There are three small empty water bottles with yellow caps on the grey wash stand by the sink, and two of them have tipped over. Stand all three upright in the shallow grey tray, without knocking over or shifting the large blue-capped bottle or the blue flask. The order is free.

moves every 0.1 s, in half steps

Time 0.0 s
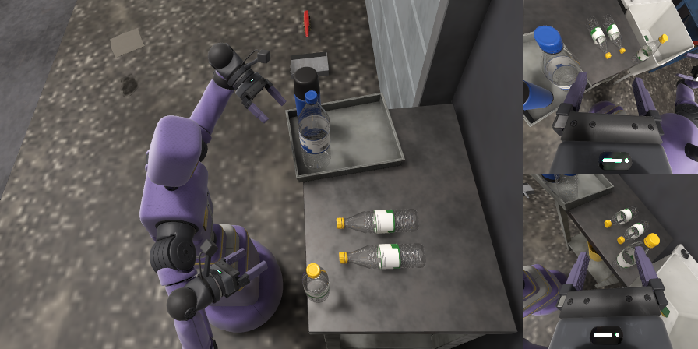C558 R458713318571539558570457443068e418746273 L476690402561553441444477421068e437712458

R498498500 L498498500
R496494500 L496494500
R496484502e498486500 L496484502e504490496
R496472502e496474502 L496470502e504476496
R496460500e492462502 L496460500e504464494
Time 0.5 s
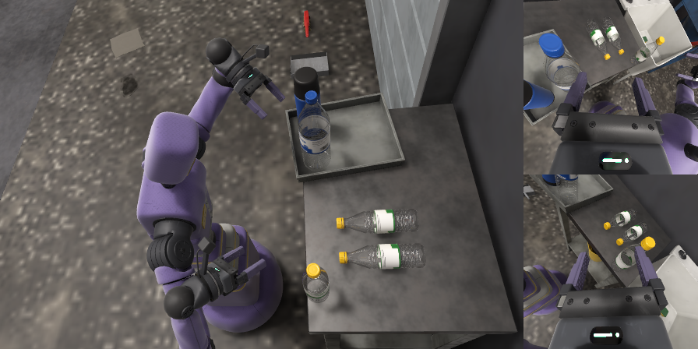C558 R458708318571539558570457443068e417743272 L476685402561553441444477421068e438709457

R496450500e490450497 L496450500500500498500e504458492
R496444500500500498500e490444495 L496444500e507454490
R498450500e494452498 L498452502e504458492
R498458500e496458500 L498458500e502462496
R498464502e496464502 L498464500e500464498
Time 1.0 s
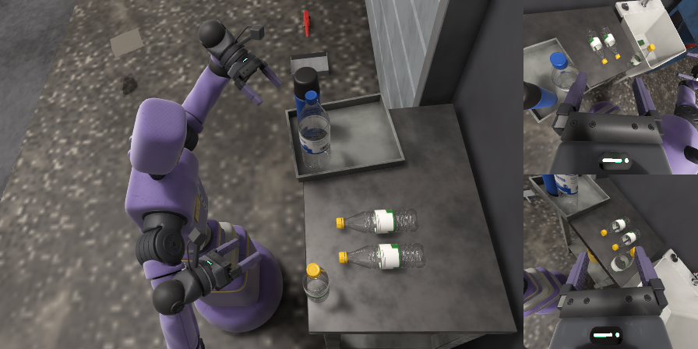C558 R458695318572539558570456443068e415729272 L476672402562552441443477421068e438697455

R498464502e496464502 L498464502e498466498
R496462502e496462500 L498462502e500464498
R496462500e496462500 L498462500e500464496
R498464500e496464500 L498464500e502466496
R498466500e496464502 L498466502e502468496
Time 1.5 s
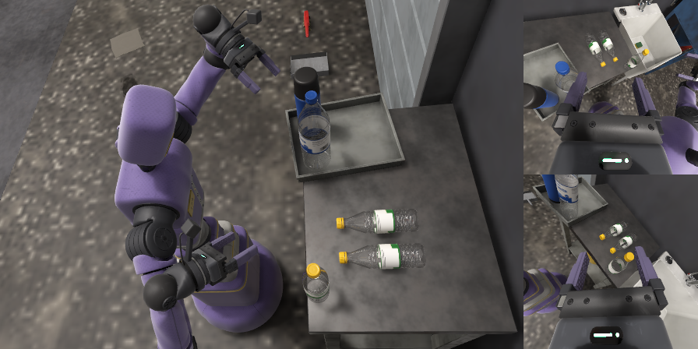C558 R458685318572539558570456443068e414719272 L476662402562552441444477421068e438687455

R498464500e496464502 L498466502e500466498
R498466500e496466502 L498468500e500468500
R498476500500500502500e498476506 L498476500500500502500e498474502
R498490502e498490504
R498498502
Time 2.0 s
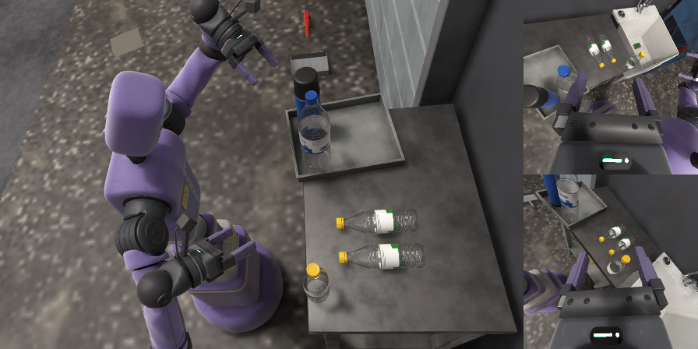C558 R458679318571539558570457443068e413712273 L476657402561553441444477421068e437680455

hold
hold
hold
L502508492
L509524480502498500500
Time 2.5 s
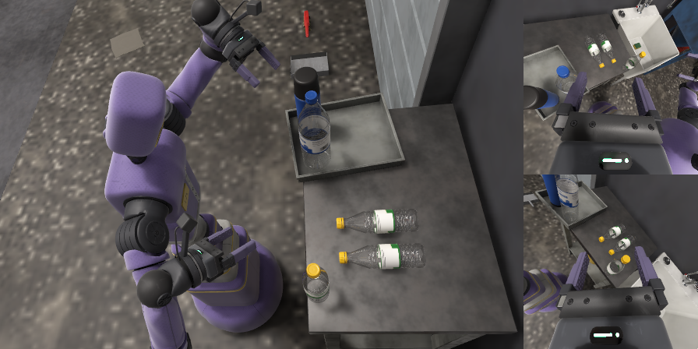C558 R458679318571539558570457443068e413712272 L477658400561553441444477420068e437681455

L516548467506492500500
L521568455508488500500
L523582451512486503500
L523588451514482505500
L523592453516478507500
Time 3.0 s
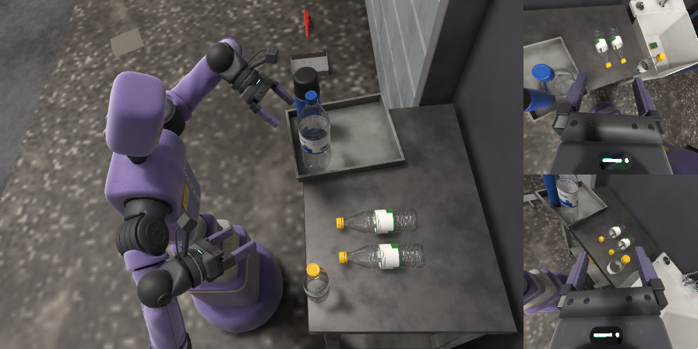C558 R458679318571539558570457443068e413712272 L484680388567560456456484411068e442686452

L523594455516478507500
L525594455514478507500
L524594457514478509500
L524594457514478509500
L525594455512480509500
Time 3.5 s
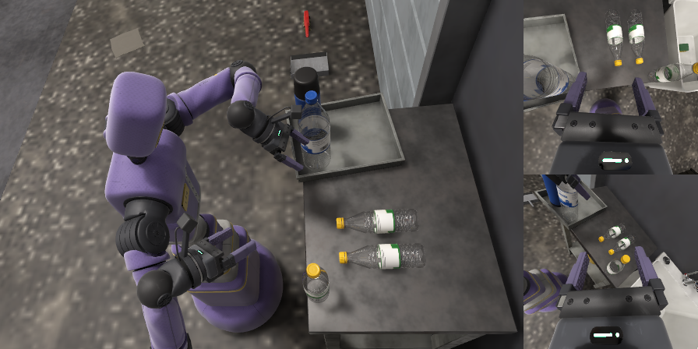C558 R458679318571539558570457443068e413712272 L492706375568570479476494403068e453693438

L525592455510480509500
L525592455508482508500
L525594455508484508500
L525594455506486506500
L524594457504488506500
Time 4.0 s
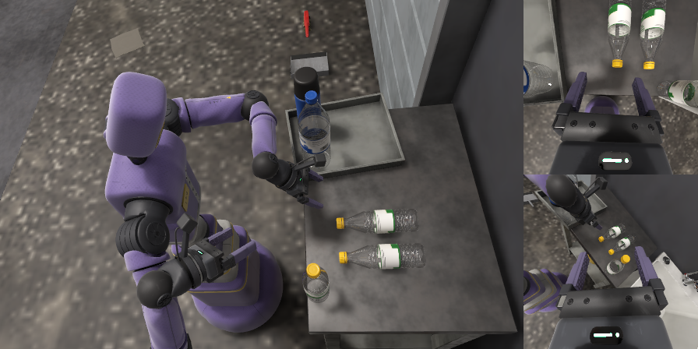C558 R458679318571539558570457443068e413712272 L500732362564576494492499400068e459704421

L524594459504490504500
L526586467502494502500
L523574479
L517552491
L510530499
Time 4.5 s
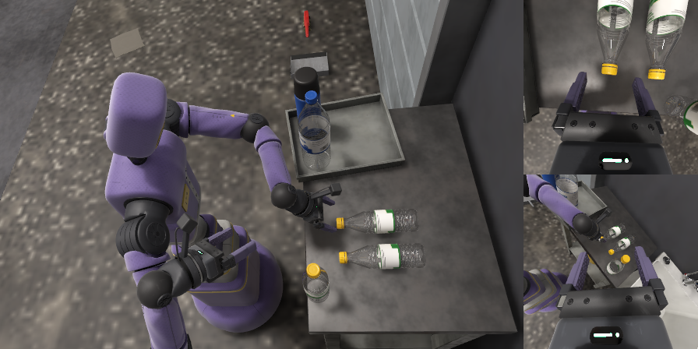C558 R458679318571539558570457443068e412711272 L506752355563578498496501400068e457713409

L504514500
hold
hold
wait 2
L498498504
L498496506
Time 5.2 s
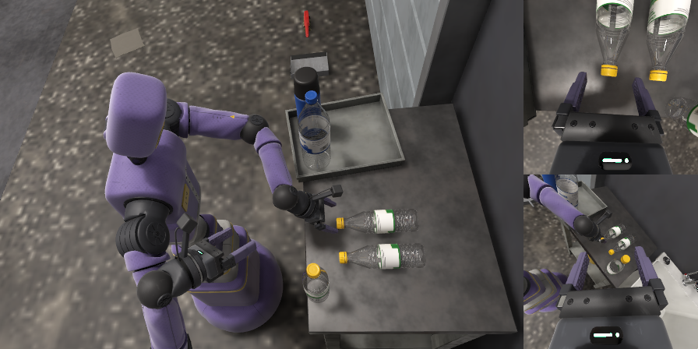C558 R458679318571539558570457443068e413712272 L507753355563577497495500400068e457714409

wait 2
L496498502
hold
L498500502
L502510502
L508522500
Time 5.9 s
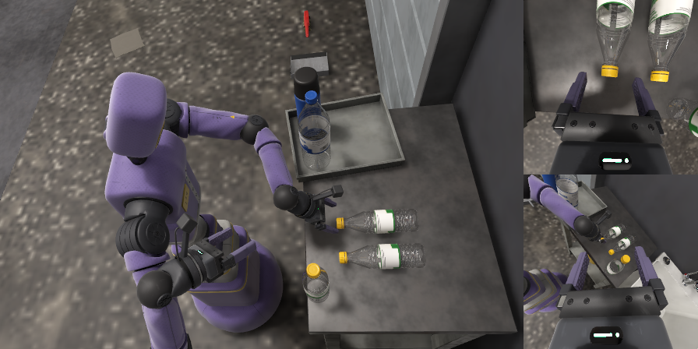C558 R458679318571539558570457443068e413712272 L508755355563577497495500400068e457714409

L516536501
L520548501498498500500
L520548501
L516540501e497502476
L510528503e501494480
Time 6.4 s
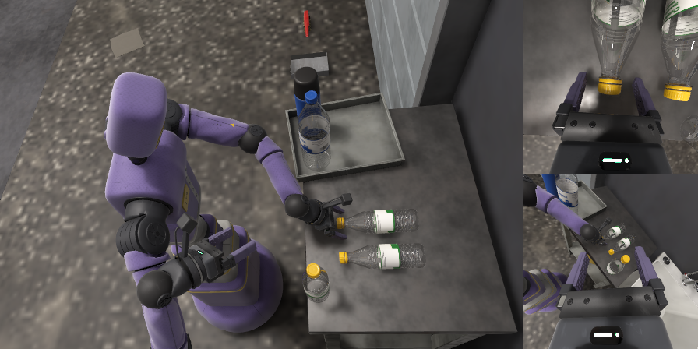C558 R458679318571539558570457443068e412711272 L513767354563578498496500400068e455717404

L506514502e499496484
hold
hold
hold
L498498504500500500460
L498498504500500500460
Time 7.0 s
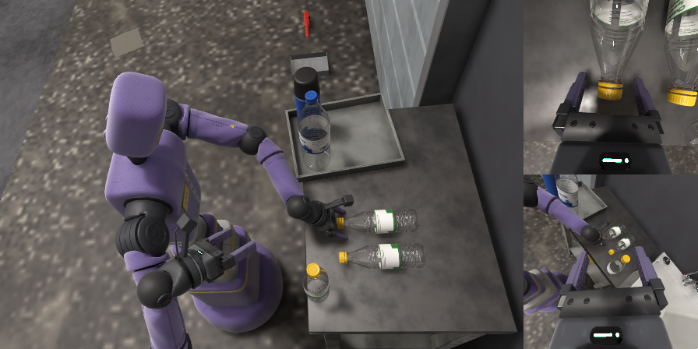C558 R458679318571539558570457443068e413712272 L514769355563578497496500400065e455717402

L496498502500500500460
L496498502500500500460
L498498502500500500464
hold
hold
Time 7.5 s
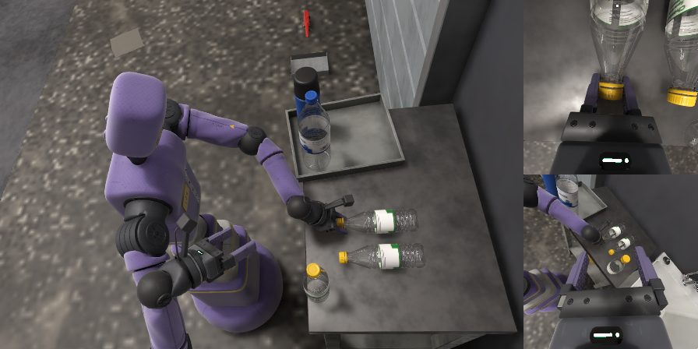C558 R458679318571539558570457443068e413712272 L514769354563578498496500400030e455716402

L496498504
hold
hold
L500484504504504498500
L504468506508508498500
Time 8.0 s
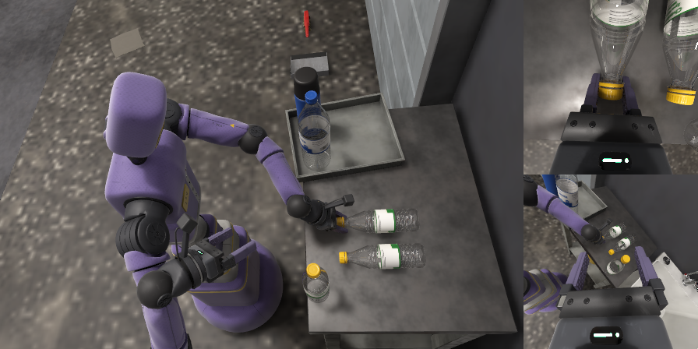C558 R458679318571539558570457443068e413712272 L514766355563577498494502400030e456716403

L513444515516514497500
L525424525524522495500
L532412536532528496500
L535408548536530496500
L535410556538530496500
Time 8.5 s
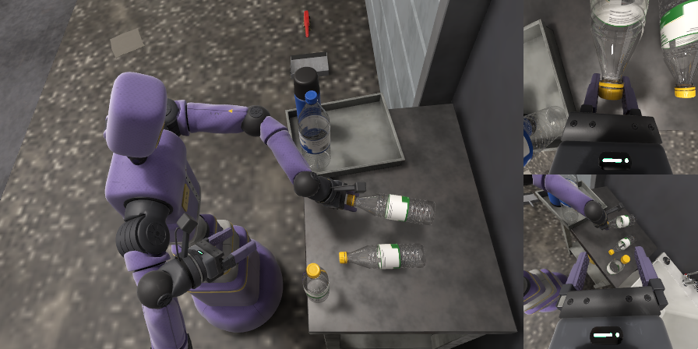C558 R458679318571539558570457443068e413712272 L523745364565576504471530409030e460703408

L535414560540532496500
L532418566542532498500
L528422570542532498500
L526426574542532500500
L524430577544532501500
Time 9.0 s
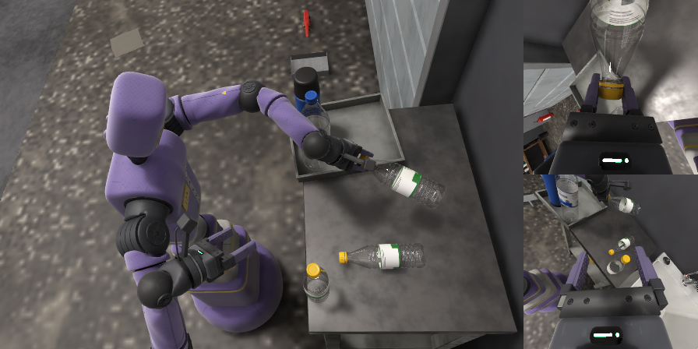C558 R458679318571539558570457443068e413712272 L532723382568573513446560441030e461689417

L521434579546532503500
L519438581546532505500
L519442585546532507500
L517448589548532507500
L513454591548534509500
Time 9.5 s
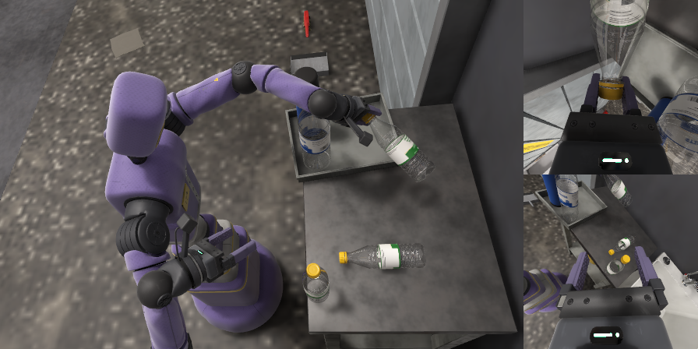C558 R458679318571539558570457443068e413712272 L537708406568569523430571492030e458680425

L511460591547534511500
L511468593549534513500
L509478593551534515500
L507486593551534515500
L507498591549534517500
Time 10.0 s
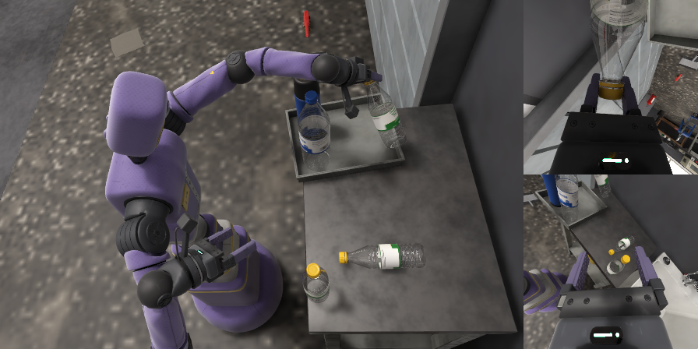C558 R458679318571539558570457443068e413712272 L541702431567566533427551546030e455677431

L505512590551534521500
L505526586551532521500
L504542574545530521500
L503554560541528520500
L500558542533522516500
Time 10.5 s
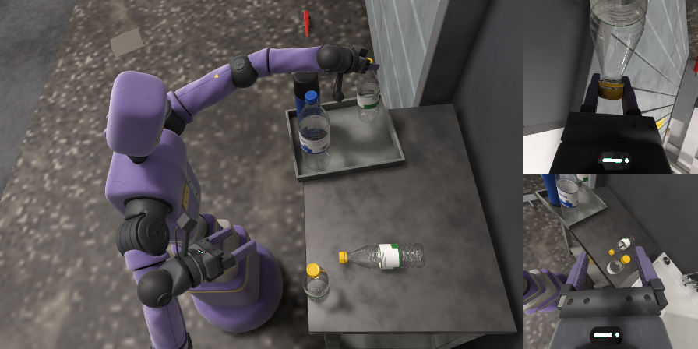C558 R458679318571539558570457443068e413712272 L543712452565564541440510579030e455683433

L497554524523514511500
L493540510514508507500
L492526502506504504500
L492512500502502502500
hold
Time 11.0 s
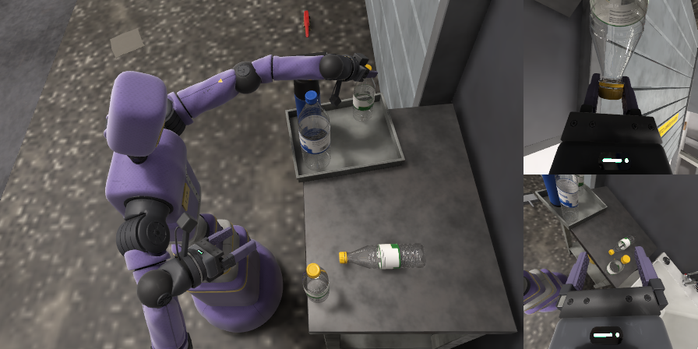C558 R458679318571539558570457443068e413712272 L544721454564563543444500583030e456688432

hold
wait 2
L492504500
L492508500
L494510500
L494510500
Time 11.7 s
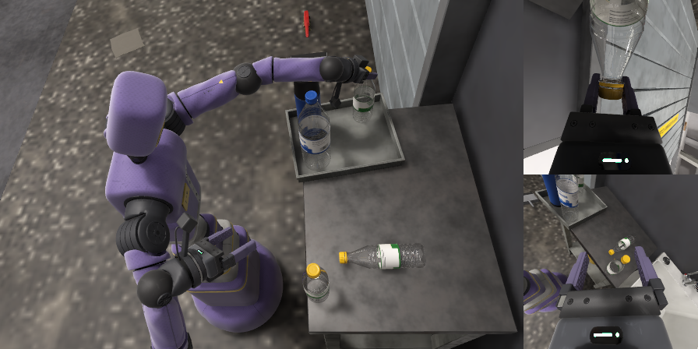C558 R458679318571539558570457443068e413712272 L544723454564563543444500583030e456689432

L492508500
L492510500
L494500500
hold
hold
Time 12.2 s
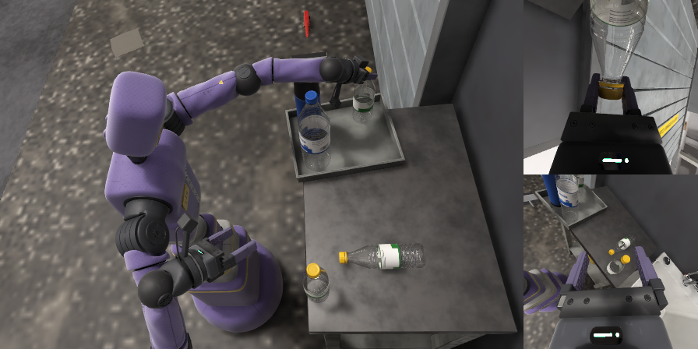C558 R459679318571539558570457443068e413712272 L544723454564563543444499583030e457689431

hold
hold
hold
L494500500500500500516
hold
hold
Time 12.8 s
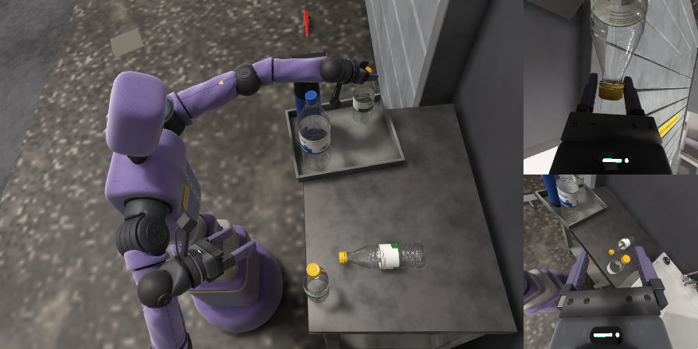C558 R458679318571539558570457443068e413712272 L544723454564563543444499583044e457689431

hold
hold
hold
hold
L490482497498500498522
L488460493496500498500
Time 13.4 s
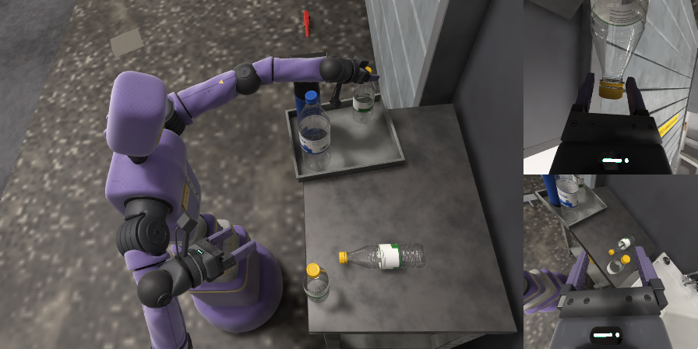C558 R458679318571539558570457443068e413712272 L544721453564563543444500583050e456688432

L485432485492498498500
L486410469486496493500
L489408445477494489500
L492418423467492486500
L493444407457488485500
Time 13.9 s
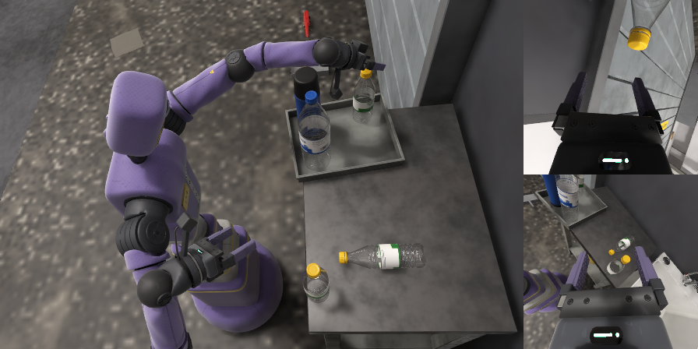C558 R458679318571539558570457443068e413712272 L542700442568565535441519579068e454677433

L488470395451486485500
L480490393449486487500
L474500392448486491500
L468504394448484495500
L460508394448484499500
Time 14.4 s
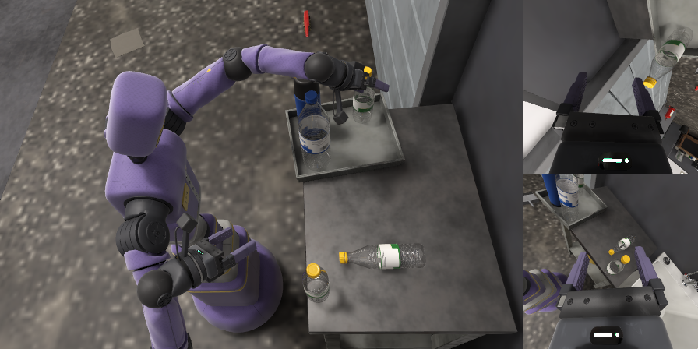C558 R458679318571539558570457443068e413712272 L537696412571569513435557550068e454675431

L454508393448486501500
L450508395450486505500
L446510397451488509500
L442508398451488511500
L440506400453486513500
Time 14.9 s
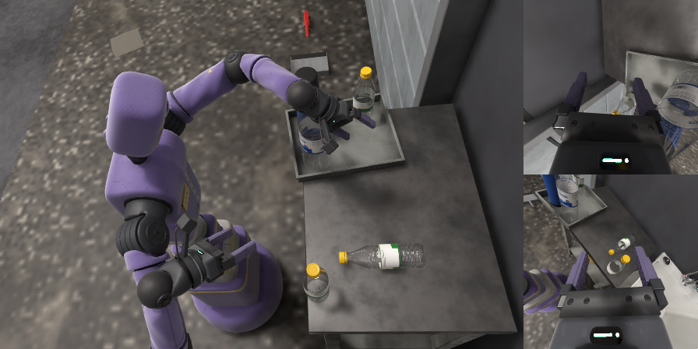C558 R458679318571539558570457443068e413712272 L524698383568573489428569511068e455675429

L438506400455488517500
L436506400459488520500e510500467
L434504400461488522500
L434504398462488526500
L434506398464488528500
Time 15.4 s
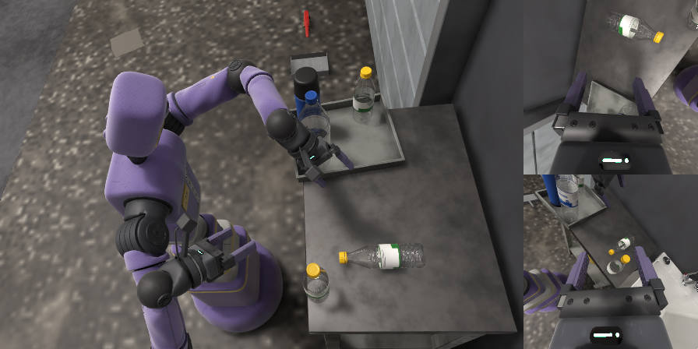C558 R458679318571539558570457443068e413712272 L508699355557576469418552477068e458675420

L434506398466490528500
L436508398468490530500
L440514396472488534500
L446518399476488535500
L455526407480490531500
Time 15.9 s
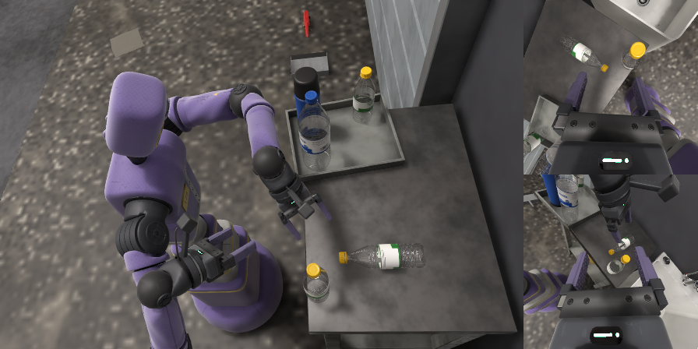C558 R458679318571539558570457443068e413711272 L492702326538580453411517457068e459678401

L468532422484492527500
L483530449489494519500
L493524476493496510500
L496514492
hold
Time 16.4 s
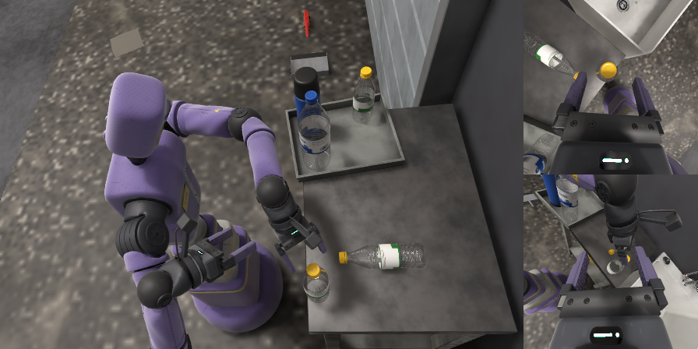C558 R458679318571539558570457443068e413711272 L488709313528581448412500452068e458682390

hold
hold
hold
L500510500
L504522494
L509538488
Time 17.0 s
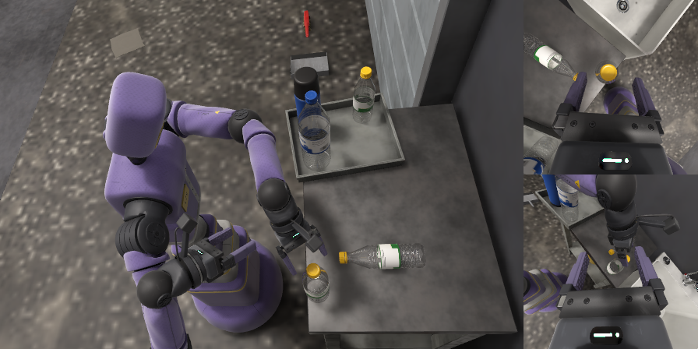C558 R458679318571539558570457443068e413711272 L489712312528581448412500452068e457684389

L509550486
L509548486
L507540488
L502528494
L500516498
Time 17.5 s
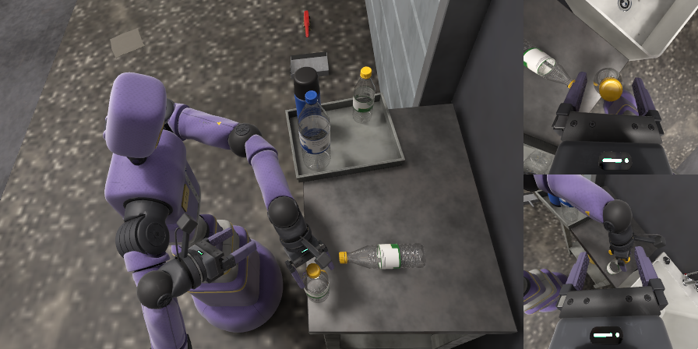C558 R458679318571539558570457443068e413711272 L492724307528581448412500452068e456690384

hold
hold
L496498504498500500460
L496498504498500500460
L496500504500500500460
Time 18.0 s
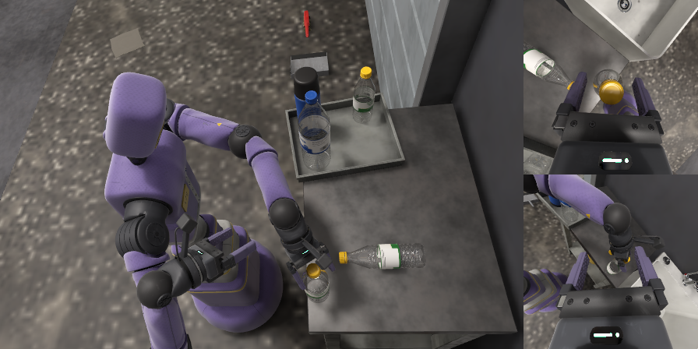C558 R458679318571539558570457443068e413711272 L492725307528580448412499452067e456691384

L496500504500500498460
L496498504500500500460
L496498504500500500462
L496498504
hold
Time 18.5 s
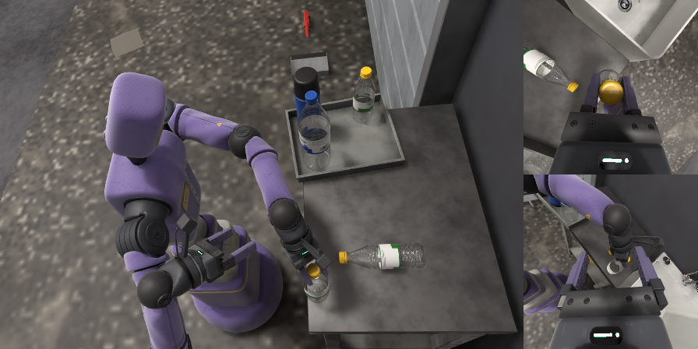C558 R458679318571539558570457443068e413711272 L492725307529580448412500452030e456691384

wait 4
L494498506
hold
hold
hold
L498484508500498500500
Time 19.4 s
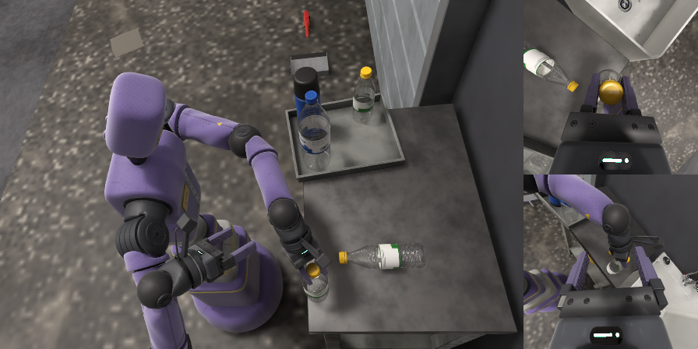C558 R458679318571539558570457443068e413711272 L492725307529580448412500452030e456691384

L499468518500496500500
L505456544500492500500
L512448575500488500500
L520450599500486500500
L528460612502484502500
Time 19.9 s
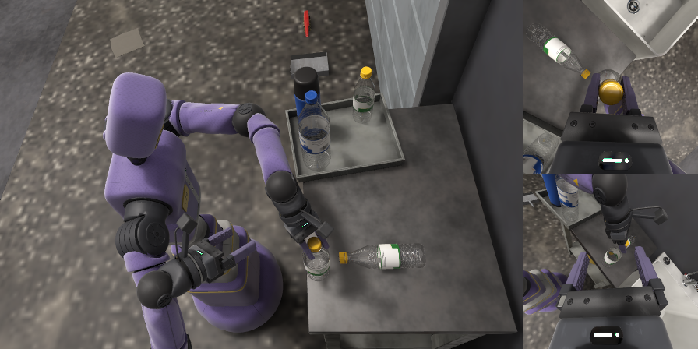C558 R458679318571539558570457443068e413711272 L495713322533580450417500444030e460685398

L533468616502482502500
L537472616502480502500
L541478617502478502500
L545482615502478500500
L549484615502476500500
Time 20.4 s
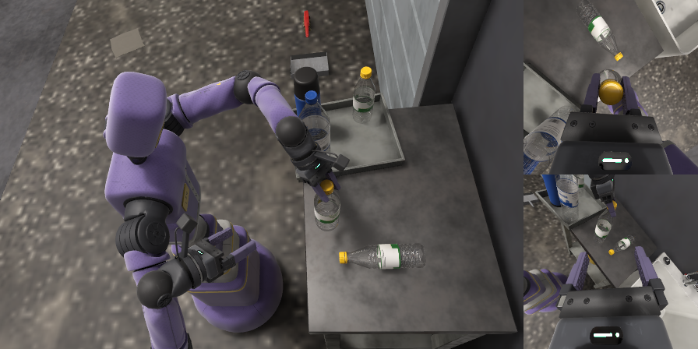C558 R458679318571539558570457443068e413712272 L506707353541581458429500430030e459682420

L551486615502474500500
L554488613502474500500
L556490611502472500500
L558494612502468500500
L560498612500466500500
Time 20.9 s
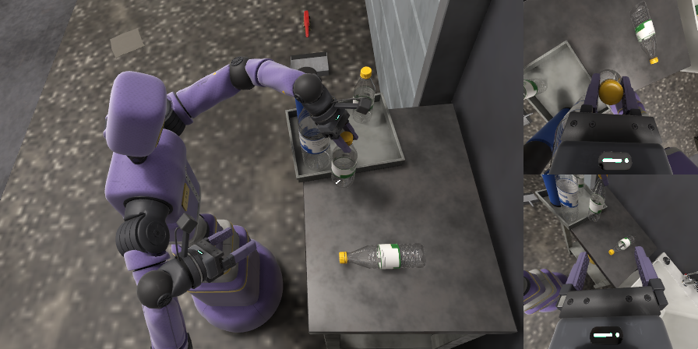C558 R458679318571539558570457443068e413712273 L522704384549582471449500414030e456682431

L558504612500466498500
L552510613500464498500
L541520615500462498500
L529532614502462496500
L514542609502464496500
